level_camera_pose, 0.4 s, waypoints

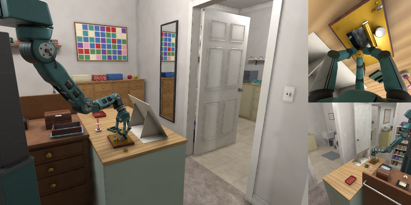R -206 486 1159, 0 100 1, -86 -1 51, 19, tips 0 -17 152, 15 9 152, -16 9 152. Base. Camera 545, 0 23 97, 100 -1 0
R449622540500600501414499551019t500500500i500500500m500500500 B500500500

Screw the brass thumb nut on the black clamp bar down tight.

R449621540500600500432500573004t500511495i487493493m512493494
